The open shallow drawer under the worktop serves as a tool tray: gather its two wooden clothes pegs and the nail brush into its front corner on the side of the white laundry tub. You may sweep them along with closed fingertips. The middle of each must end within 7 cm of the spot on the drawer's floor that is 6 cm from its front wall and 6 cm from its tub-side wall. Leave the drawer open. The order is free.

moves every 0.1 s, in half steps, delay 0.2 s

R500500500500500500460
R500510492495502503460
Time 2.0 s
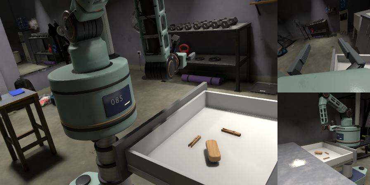C521 R539554484544507590589507456080e502456427

R500528477488504505460
R501554457477506508500
R503578435467510514460
R503596420460512518465
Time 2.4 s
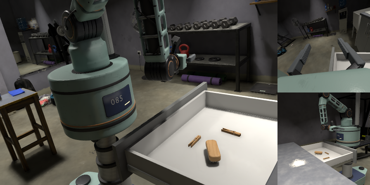C521 R539558481545513588589506454059e502457427

R504606410457514522500
R502608407457516522500
R501610405456516523500
R501610405456516525500
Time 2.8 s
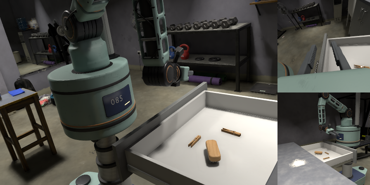C521 R540574468548536580584505447031e503458426

R499610404456516525500e527522507
R500606407458516526500
R499604411460516526500
R499596419462516525500
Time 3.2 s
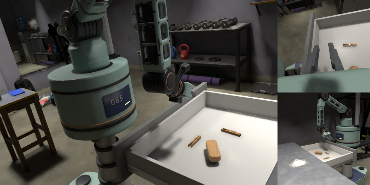C521 R540592452548560564579503439024e507462426

R498584429467514522500
R498568446474512520500
R498552460481508516500
R500534477487506509500
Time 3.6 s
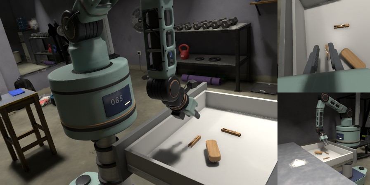C521 R540607440543577548574501432024e511467427

hold
hold
hold
hold
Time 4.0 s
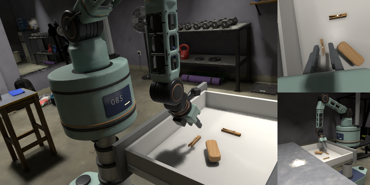C521 R540611437541581542572500430024e513469427

R500500500
R499504502
R500516508500498500500
R498532514
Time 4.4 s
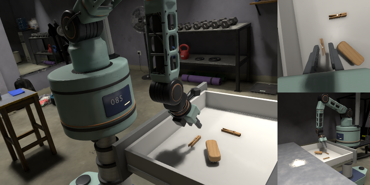C521 R540611437541581542572500430024e513469427

R497552520499494502500
R494564521500492500500
R496568515500492500500e523566490
R497562512
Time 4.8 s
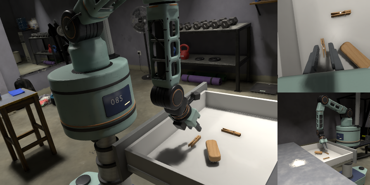C521 R539618440540581543574500432024e515476426

R498550506
R499536504
R500522500
hold
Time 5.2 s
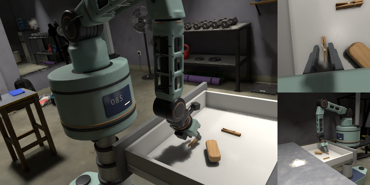C521 R539627441539581544575500434024e518484424

hold
hold
R499498502500500500476
hold
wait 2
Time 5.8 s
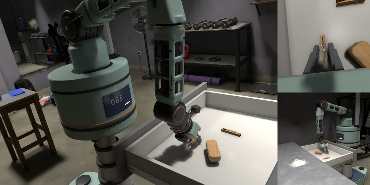C521 R539629441539581544575500434024e518486424

hold
hold
hold
R501488504500498500500
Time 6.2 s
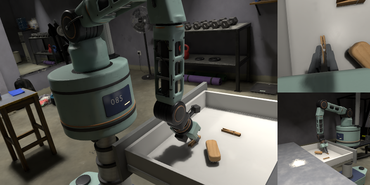C521 R539628441539581544575500434011e518486424

R505472512
R517460536500496500500
R534456567500492500500
R549464596500490500500
R556474615500488500500
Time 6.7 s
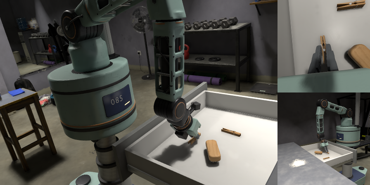C521 R541624444538581545576500435011e519481427

R558484621500488500500
R560492624500488500500e548492575
R558500621500490500500
R557508617500490500500
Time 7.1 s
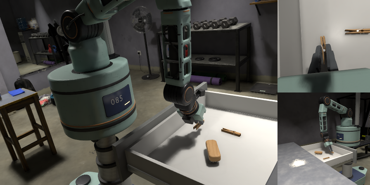C521 R550620462535581547580500440011e525477437

R548520600500490500500
R540530581500492500500
R526536557500494500500
R514538533
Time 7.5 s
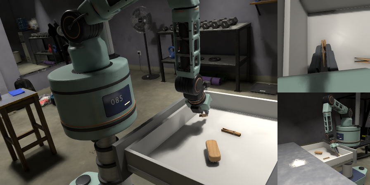C521 R559622480532581549583500445011e532480448

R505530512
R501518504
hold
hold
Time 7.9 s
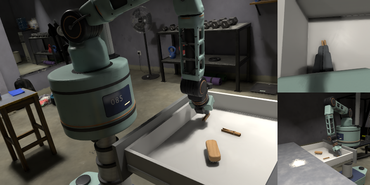C521 R561628486531581550585500447000e535485450

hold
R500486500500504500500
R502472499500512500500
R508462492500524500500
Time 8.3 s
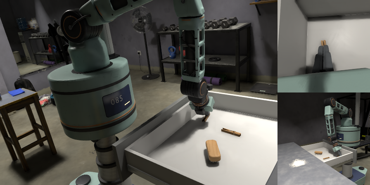C521 R561628486531581550584500446000e535485450

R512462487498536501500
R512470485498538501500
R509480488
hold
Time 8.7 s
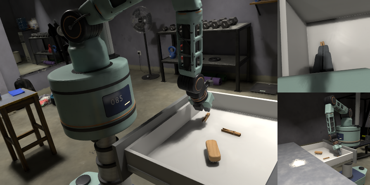C521 R563622484539581543574500433000e534479451

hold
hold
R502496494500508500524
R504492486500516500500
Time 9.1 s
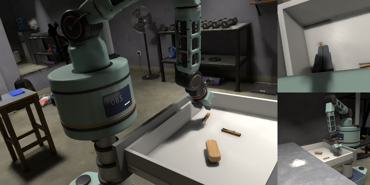C521 R564621483541582541571500429000e534478452

R506486477499528502500
R510482470498536501500
R509480465498544501500
R510480461498546501500
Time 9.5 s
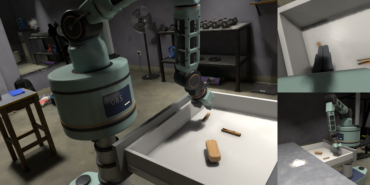C521 R565619480545582535561500421009e533476453

R511480459499548502500
R511480458499548502500
R511482458499548502500
R510482455499548502500
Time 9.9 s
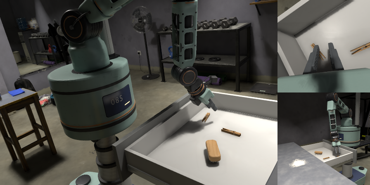C521 R566616474552583522539500408024e533472457

R510484455499548502500e505482536
R510484455499550502500e509484552
R510486455499550502500e514486570
R508488456499550502500e521492605
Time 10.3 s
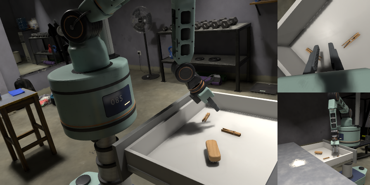C521 R568614466555584507512501401024e534469462

R508490455499548502500e527502638
R508492455499548502500e528514659
R510494455499548502500e523524660
R510496455498548501500e518534650
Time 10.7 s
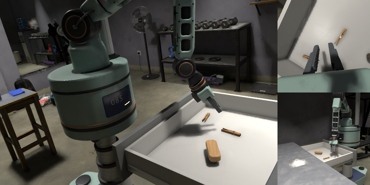C521 R569612459553584493485501401024e537469480

R510502455498550501500e513542634
R510508457499550502500e510548617
R509514459499550502500e508554602
R508520463499548502500e505558588
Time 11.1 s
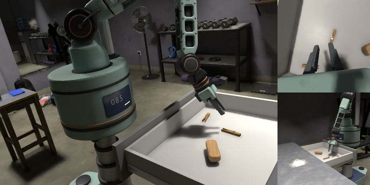C521 R570613452548585479459501409024e540474501

R504526468499548502500e504560576
R503530474499546502500e504558563
R501528482499542502500e502548546
R499524487499534502500e502538532
